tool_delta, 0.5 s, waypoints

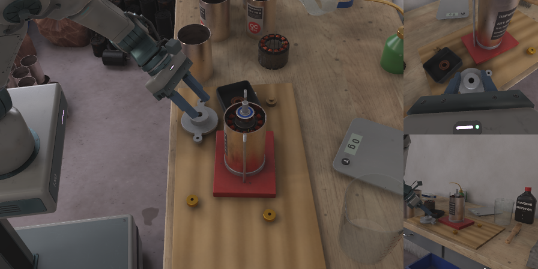R -57 794 761, 63 71 -32, -45 0 -89, 47. Camera 868, -5 76 65, 100 6 0

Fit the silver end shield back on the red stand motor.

R475499523500500500513
